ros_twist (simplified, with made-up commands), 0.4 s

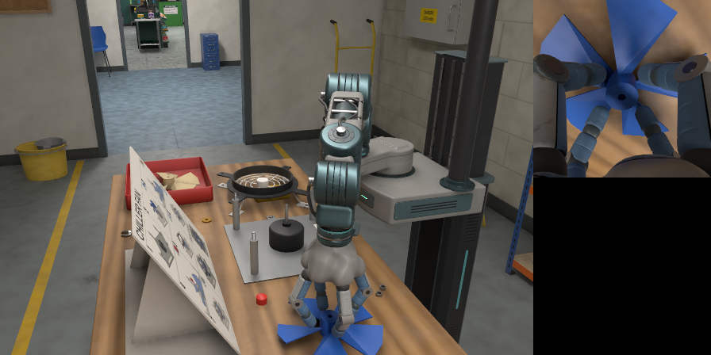R 442 517 39, 0 0 -100, 0 100 0, 53, tips 0 -36 157, 36 0 157, 0 36 157, -36 0 157. Base. Camera 723 1159 597, -23 -90 -38, -97 25 -1

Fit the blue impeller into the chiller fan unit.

twist: {linear: {x: 0.000, y: 0.000, z: 0.000}, angular: {x: 0.00, y: 0.00, z: 0.00}}
gripper: {position: 0.043}
thumb: {thumb_x: 0.000, thumb_y: 0.013, thumb_z: 0.000}
index: {index_x: -0.018, index_y: 0.000, index_z: 0.001}
middle: {middle_x: 0.000, middle_y: -0.016, middle_z: 0.001}
ring: {ring_x: 0.017, ring_y: 0.000, ring_z: 0.001}
cmd_vel: {linear: {x: 0.000, y: 0.000}, angular: {z: 0.000}}
